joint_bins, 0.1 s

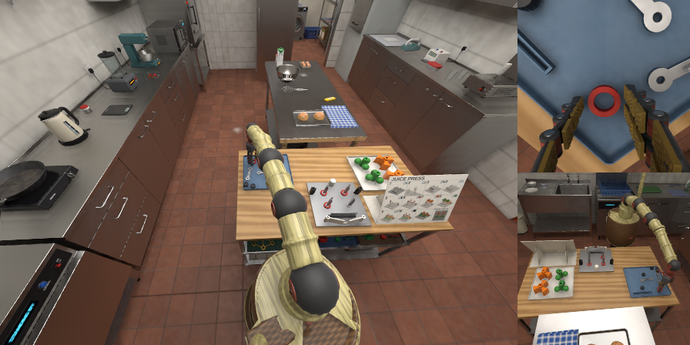R joints 12 79 6 29 0 66 -40, 861 -171 846, 0 0 -100, -48 88 0, 53. Torso joints 306. Base. Camera 53 157 1792, 57 -26 -78, -42 -91 0

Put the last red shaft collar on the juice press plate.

128 128 128 128 128 128 128 102 128 128 128 128
